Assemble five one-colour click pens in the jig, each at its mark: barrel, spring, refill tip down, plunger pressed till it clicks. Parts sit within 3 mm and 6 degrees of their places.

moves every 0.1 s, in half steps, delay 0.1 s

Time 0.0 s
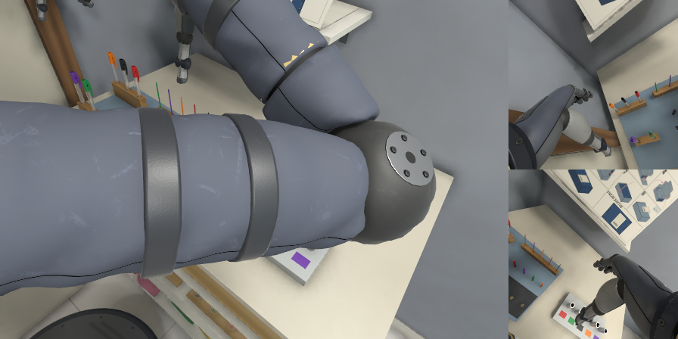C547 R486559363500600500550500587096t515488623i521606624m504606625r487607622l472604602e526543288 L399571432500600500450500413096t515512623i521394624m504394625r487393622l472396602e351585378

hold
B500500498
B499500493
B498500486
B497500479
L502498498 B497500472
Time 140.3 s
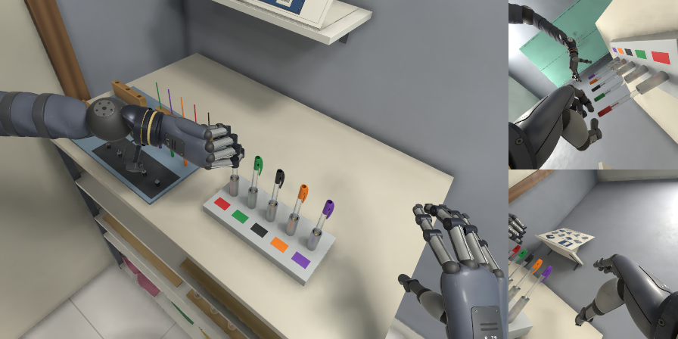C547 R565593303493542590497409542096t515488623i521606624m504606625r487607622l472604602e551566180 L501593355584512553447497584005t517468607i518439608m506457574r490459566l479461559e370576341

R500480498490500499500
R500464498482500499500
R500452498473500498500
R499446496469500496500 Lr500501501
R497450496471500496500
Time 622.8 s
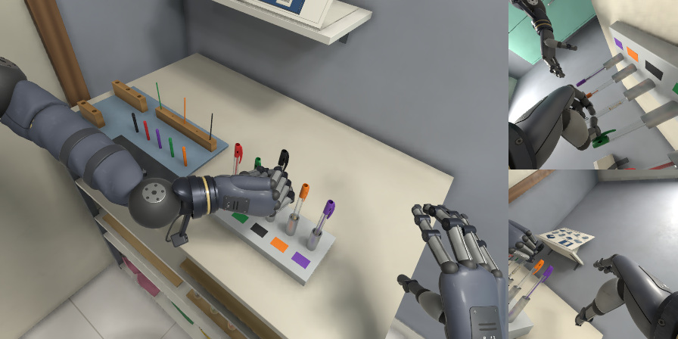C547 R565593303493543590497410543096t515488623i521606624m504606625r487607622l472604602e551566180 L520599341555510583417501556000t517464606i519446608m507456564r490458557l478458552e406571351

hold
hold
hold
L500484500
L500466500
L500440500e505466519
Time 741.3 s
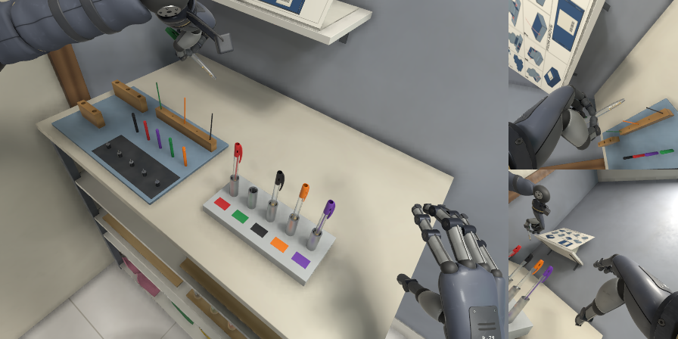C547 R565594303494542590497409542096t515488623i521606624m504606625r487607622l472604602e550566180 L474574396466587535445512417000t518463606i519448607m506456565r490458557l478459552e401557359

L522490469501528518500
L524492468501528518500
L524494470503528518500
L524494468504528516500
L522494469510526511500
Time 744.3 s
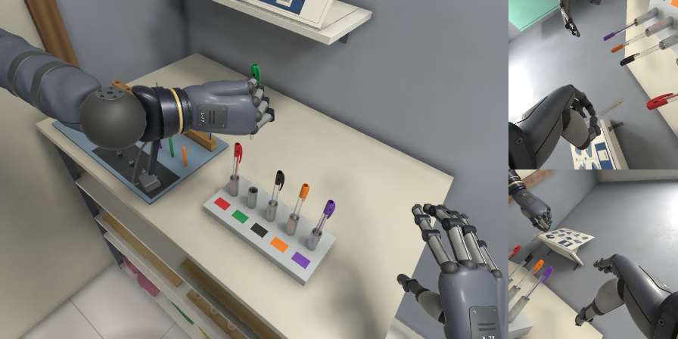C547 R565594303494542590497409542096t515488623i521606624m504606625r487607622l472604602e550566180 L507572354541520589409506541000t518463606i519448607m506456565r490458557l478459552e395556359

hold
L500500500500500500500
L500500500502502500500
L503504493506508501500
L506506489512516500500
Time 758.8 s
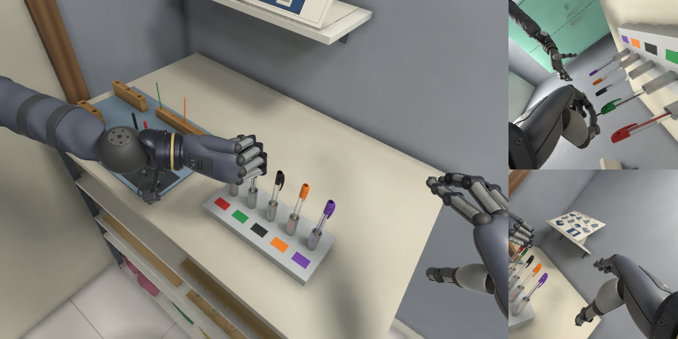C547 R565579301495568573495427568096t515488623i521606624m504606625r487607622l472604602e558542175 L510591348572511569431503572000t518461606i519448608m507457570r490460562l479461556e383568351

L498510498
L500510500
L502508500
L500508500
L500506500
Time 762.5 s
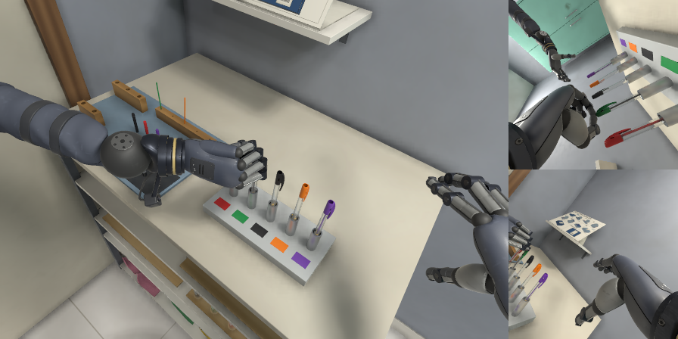C547 R565579301495568573495427568096t515488623i521606624m504606625r487607622l472604602e558542175 L511594347572513568431505572000t518461606i519448608m507457570r490460562l479461556e383570350

L500500500498500500500
L498500500498500498500
hold
L500500500502500498500
hold
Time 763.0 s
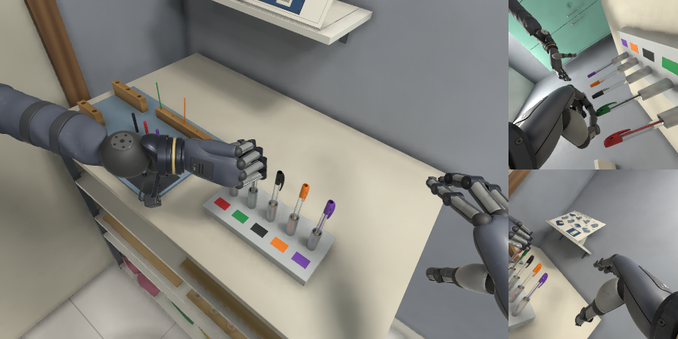C547 R565579301495568573495427568096t515488623i521606624m504606625r487607622l472604602e558542175 L510594347572514568431506572000t518461606i519448608m507457570r490460562l479461556e383571349

hold
L500500500498500500500
L500496498
L500494498500500502500
L498492500
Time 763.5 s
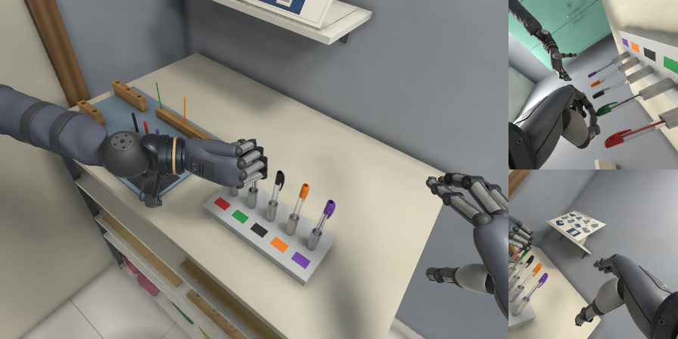C547 R565579301495568573495427568096t515488623i521606624m504606625r487607622l472604602e558542175 L511594347572514568431506572000t518461606i519448608m507457570r490460562l479461556e383571349

L500488502
L500482500502500500500
L500476500
L500482500
hold
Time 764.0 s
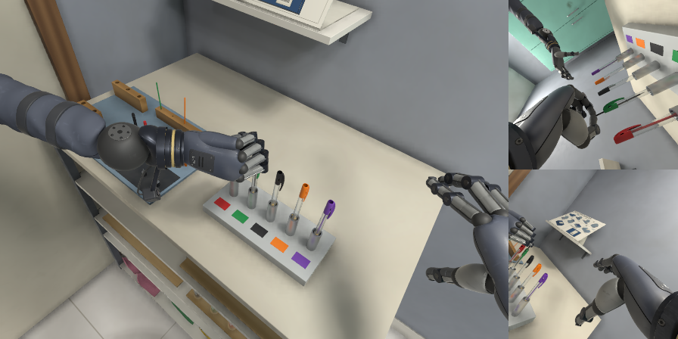C547 R565579301495568573495427568096t515488623i521606624m504606625r487607622l472604602e558542175 L511589347572513568431505572000t518461606i519448608m507457570r490460562l479461556e384568351

hold
L500486500e504482512
L500468500e505468519
L500444498
L500424498
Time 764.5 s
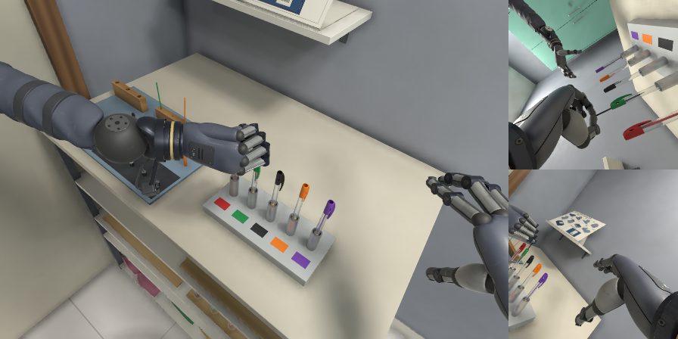C547 R565579302495568573495427568096t515488623i521606624m504606625r487607622l472604602e558542175 L511585347572513568431505572000t518461606i519448608m507457570r490460562l479461556e384564354

L500406498
L507404493
L531436477500500502500
L553476464
L550502468
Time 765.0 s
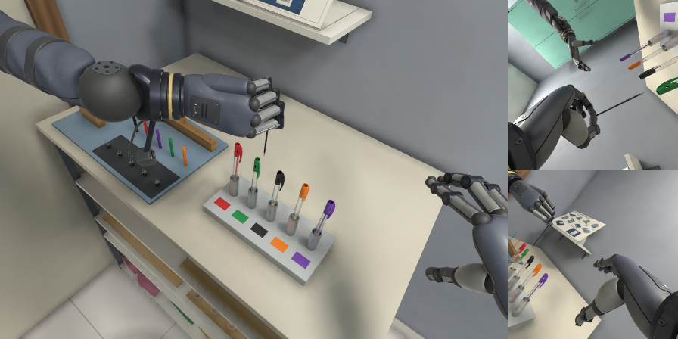C547 R565578301495568573495427568096t515488623i521606624m504606625r487607622l472604602e558542175 L515565344572514568431505572000t518461606i519448608m507457570r490460562l479461556e389549361

L533510479e542510498
L513508490e518504499
hold
L496500501502500500500
hold
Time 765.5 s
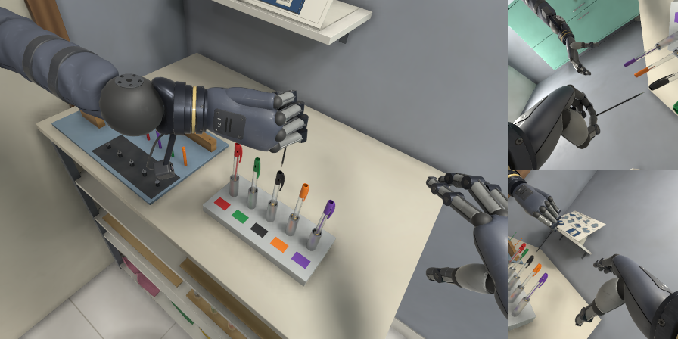C547 R565578301495568573495427568096t515488623i521606624m504606625r487607622l472604602e558542175 L521566340572514569430504572000t518461606i519448608m507457570r490460562l479461556e399551361

L502502500
L501510496502500500500
L497520494504500501500
L495530497
L498540498
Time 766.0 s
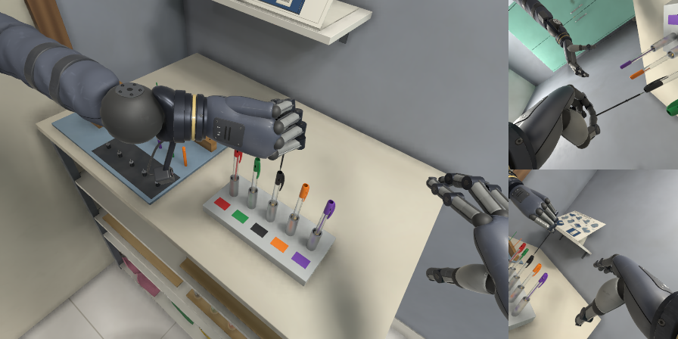C547 R565579301495568573495427568096t515488623i521606624m504606625r487607622l472604602e558542175 L521569339571512569430502572000t518461606i519448608m507457570r490460562l479461556e399552360

L500554500
L500564502
L500568502e493544479
L498562502e493538481
L498548502
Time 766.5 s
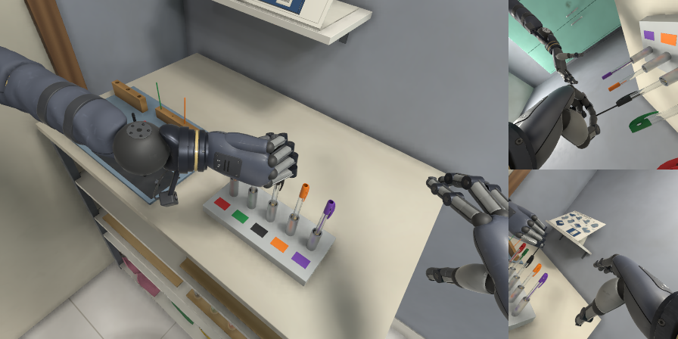C547 R565579301495568573495427568096t515488623i521606624m504606625r487607622l472604602e558542175 L521585340571512569430502572000t518461606i519448608m507457570r490460562l479461556e397563356

L500532500
L500516500
L500506500
hold
hold
L500504498
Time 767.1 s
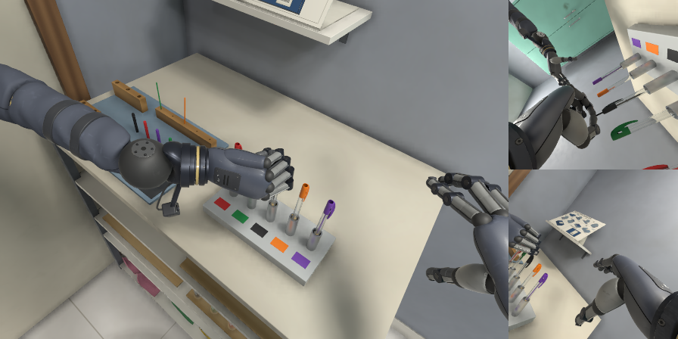C547 R565579301495568573495427568096t515488623i521606624m504606625r487607622l472604602e558542175 L520591340571512569430502572000t518461606i519448608m507457570r490460562l479461556e397568353

L500510498
L500512500
L500512500
L500508500
hold
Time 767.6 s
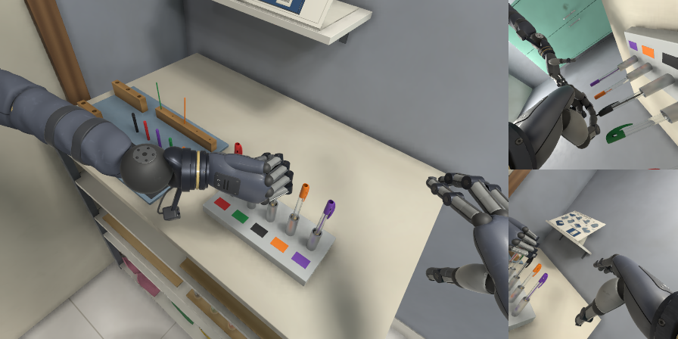C547 R565579301495568573495427568096t515488623i521606624m504606625r487607622l472604602e558542175 L521593340571512569430502572000t518461606i519448608m507457570r490460562l479461556e396570352

hold
hold
Lt500499500i500501499
Lt499500500i500501500
Lt500502500i500498500
Lt500503500i499497500
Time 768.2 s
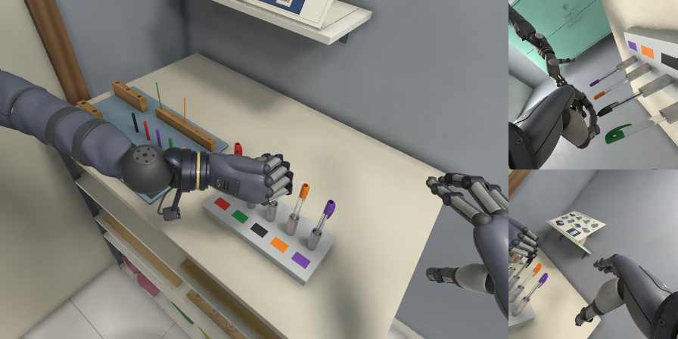C547 R565579301495568573495427568096t515488623i521606624m504606625r487607622l472604602e558542175 L521593340571512569430502572000t517462607i519448608m507457570r490460562l479461556e396570352

Lt501507500i499491500m500500501r500500501l500500501
Lt500505500i499491500m500500502r500500502l500500502
Li499494500
Lm499500502r500500502l500500502
Lm499500502r500500502
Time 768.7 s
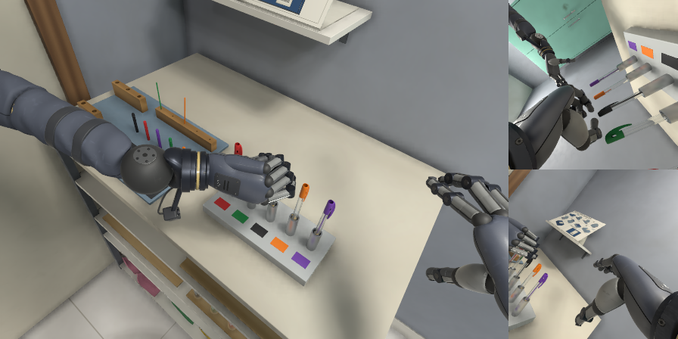C547 R565579301495568573495427568096t515488623i521606624m504606625r487607622l472604602e558542175 L521593340571512569430502572005t517468607i518438608m506457574r490460566l478461559e396570352

hold
Lm500500501l501500501
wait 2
R500508500504500501500
R498518500510498501500
R498536502520498501500
R502546502527500502500
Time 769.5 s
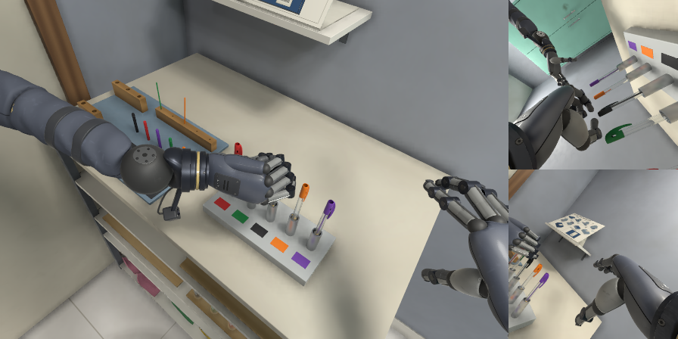C547 R565581302494564576494424564096t515488623i521606624m504606625r487607622l472604602e558545176 L521593340571512569430502572005t517468607i518438608m506457574r490460566l479461560e396570352

R502554502529502504500
R500550502529500502500
R498540502524500500500
R498526502516500502500
R500514502
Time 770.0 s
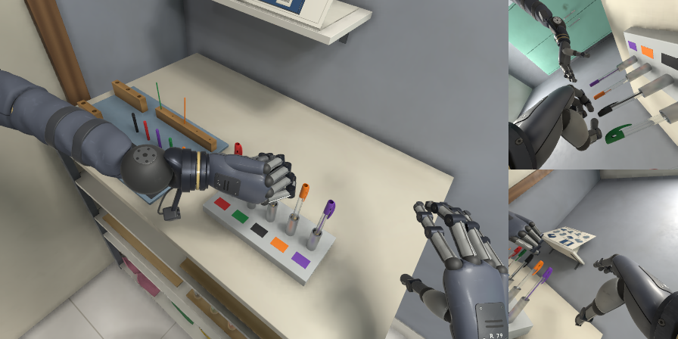C547 R565592303493544590496410544096t515488623i521606624m504606625r487607622l472604602e552563179 L521593340571512569430502572005t517468607i518438608m506457574r490460566l479461560e396570352

hold
hold
hold
L496490501
L488480502t500502500i500498500
L474484502502490500500
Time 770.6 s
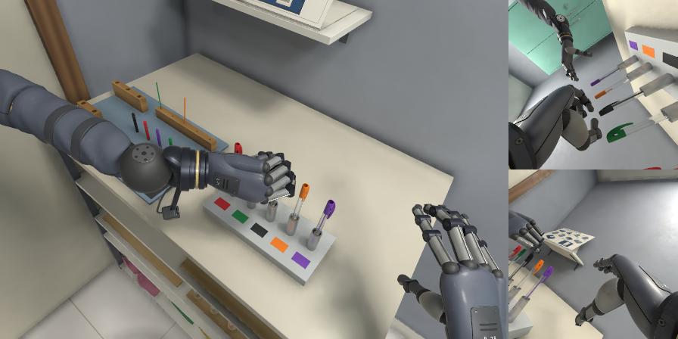C547 R565593303493543590497409542096t515488623i521606624m504606625r487607622l472604602e551566180 L520591340571512569430502572006t517468607i518438608m506457574r490460566l479461560e395569353

L462492502502482500500
L454498503504478499500
L452500503504476499500e479508493
L460500502502480500500
L472500504502488502500
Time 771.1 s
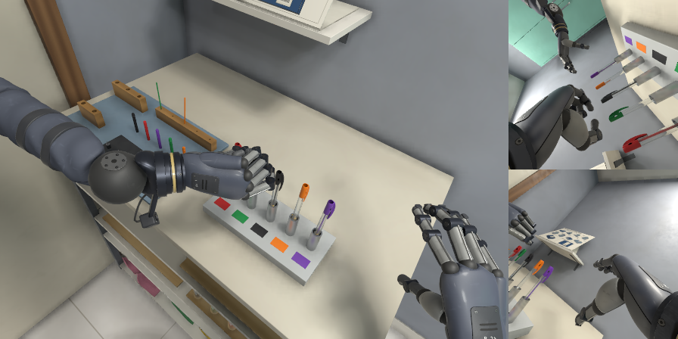C547 R565593303493543590497409542096t515488623i521606624m504606625r487607622l472604602e551566180 L509590341559510580419501559008t517470607i518436608m506457574r490460566l479461560e391570351

L486502502502494502500
L496500501500498500500
hold
hold
L500512498
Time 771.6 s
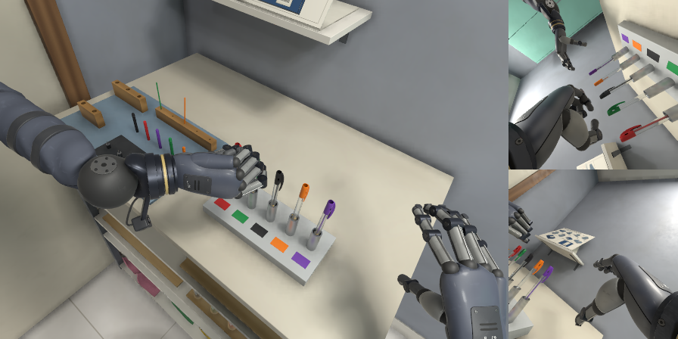C547 R565593303493543590497410542096t515488623i521606624m504606625r487607622l472604602e551566180 L506590342555510583417500556008t517470607i518436608m506457574r490460566l479461560e389570351

L500528498
L502548500
L502562500
L500570500
L500568500e503524481
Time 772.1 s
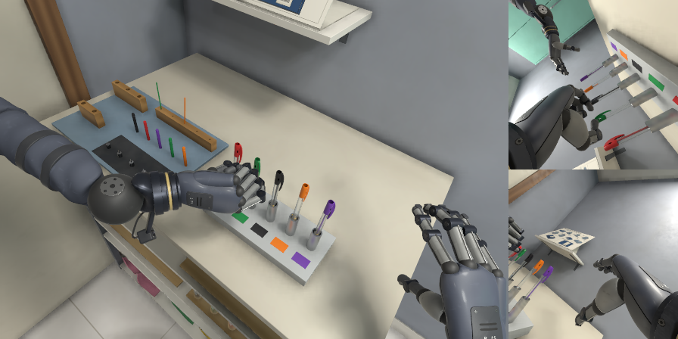C547 R565593303493543590497410542096t515488623i521606624m504606625r487607622l472604602e551566180 L506603341555510583417500556008t517470607i518436608m506457574r490460566l479461560e389577346

L500552498
L500534498
L500518500
hold
hold
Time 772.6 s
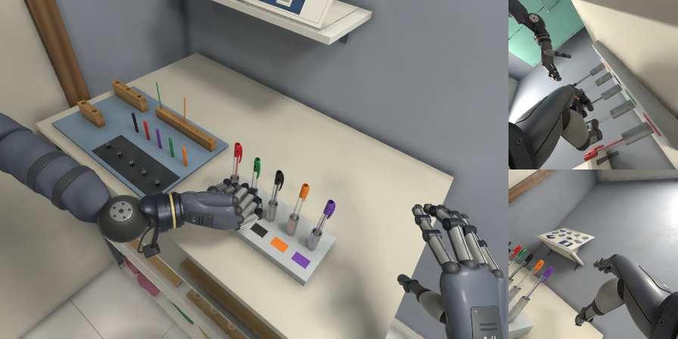C547 R565593303493543590497410542096t515488623i521606624m504606625r487607622l472604602e551566180 L506612341556510583417500556008t517470607i518436608m506457574r490460566l479461560e389580344

hold
L503498508
L508498515
L514498524
L516500528
L516500526500498500500
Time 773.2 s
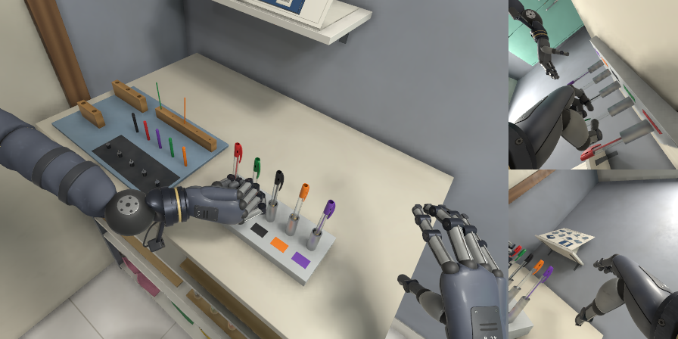C547 R565593303493543590497410542096t515488623i521606624m504606625r487607622l472604602e551566180 L509612345555510583417500556008t517470607i518436608m506457574r490460566l479461560e390579344

L511500519
L505498509
hold
hold
Lt500496500i500505500
Lt500495500
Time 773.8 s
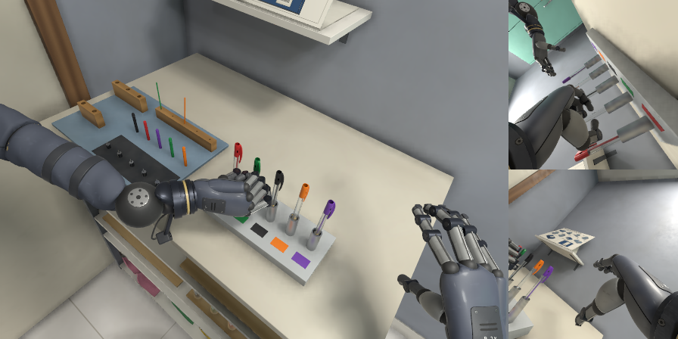C547 R565593303493543590497410542096t515488623i521606624m504606625r487607622l472604602e551566180 L511611348555510583417500555008t517470607i518436608m506457574r490460566l479461560e392579345

Li500506500
Li501506500
Lt500499500i501506500
Lt500498500i501506499
Lt500501499i500502498
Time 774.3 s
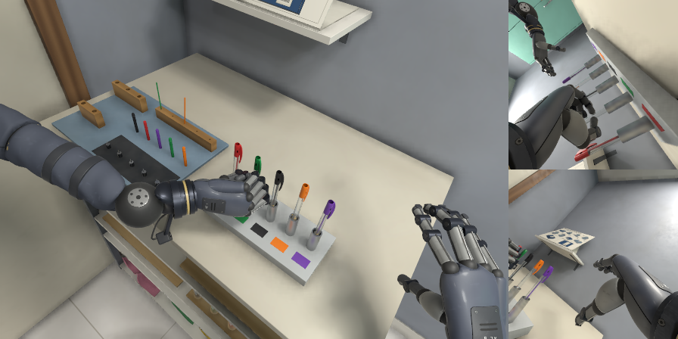C547 R565593303493543590497410542096t515488623i521606624m504606625r487607622l472604602e551566180 L511611348555510583417500555000t517465607i519444609m506457574r490460566l479461560e392579345

Lt501498498i501503497m500500498r500500498l500500498
Lt501497497m500500497r500500497
Lt501496498i501504498m500500497r500500497l500500497
Lm500500497r500500497
Lm500500497r500500497l501499498
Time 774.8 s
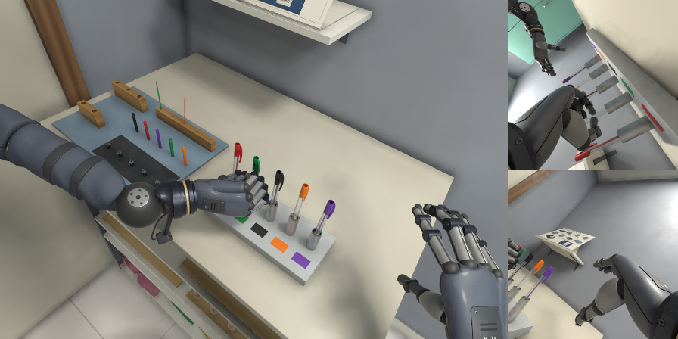C547 R565593303493543590497410542096t515488623i521606624m504606625r487607622l472604602e551566180 L511611348555510583417500555000t518465606i519446608m506457571r490460563l479461557e392579345

Lm500500497r500500497l501499498
L500498500m500500497r500500497l500499498
L500486500
L500472500m500499498r500499498l500500498
L500458502e499476518
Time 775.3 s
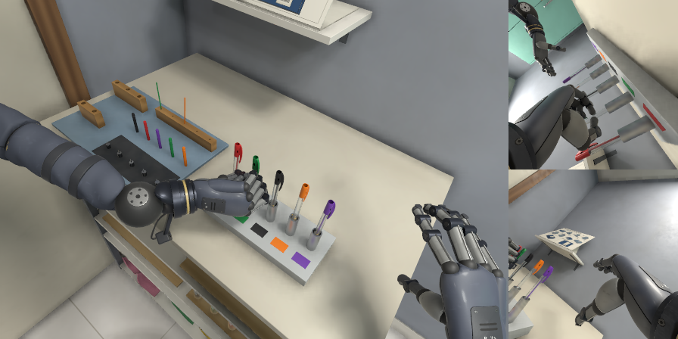C547 R565593303493543590497410542096t515488623i521606624m504606625r487607622l472604602e551566180 L511610348555510583417500555000t518465606i519446608m506457567r490460559l479459554e392578345

L500450502
L500454500m500500499r499499499l500499499
L500464498
L500480500
hold
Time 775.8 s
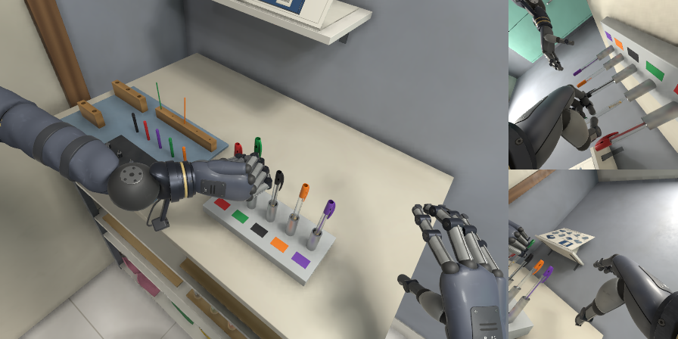C547 R565593303493543590497410542096t515488623i521606624m504606625r487607622l472604602e551566180 L511599348555510583417500555000t518465606i519446608m506456565r490458557l478459552e392573349

L500500500
hold
L500498500
L500484500
L500468500
L500442500
L498422502498502500500e500456528
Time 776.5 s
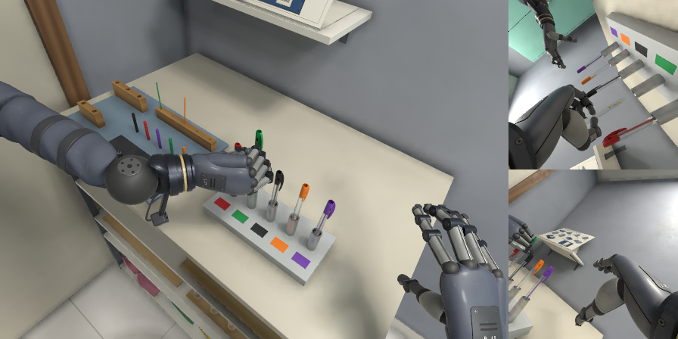C547 R565593303493543590497410542096t515488623i521606624m504606625r487607622l472604602e551566180 L511594348555510583417500555000t518465606i519446608m506456565r490458557l478458552e392570352

L490410512498500500500e495444533
L483414521496496501500e488444528
L483440521490486499500e498468516
L487470518482476499500e515490506
L489488520478470499500
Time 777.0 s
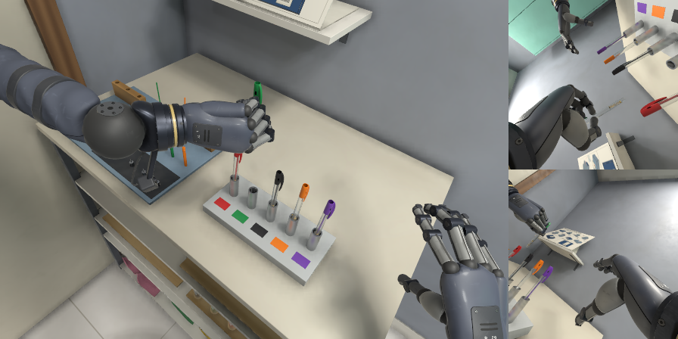C547 R565593303493543590497410542096t515488623i521606624m504606625r487607622l472604602e551566180 L508575352551514585414502552000t518465606i519446608m506456565r490458557l478458552e390559357

L487490524478468499500
L482494529480468499500
L478494531480468499500
L477496534478468499500
L477496534478468499500
